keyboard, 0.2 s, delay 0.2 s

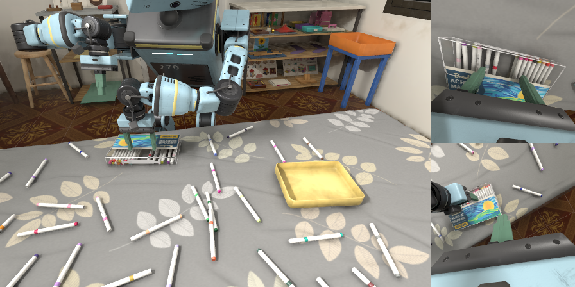R -407 343 823, -5 94 -34, -99 0 13, 0. L -265 506 718, 0 100 1, -100 0 1, 75. Base. Camera 993, 0 57 82, 100 0 0

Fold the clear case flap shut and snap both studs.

L> d1 f4
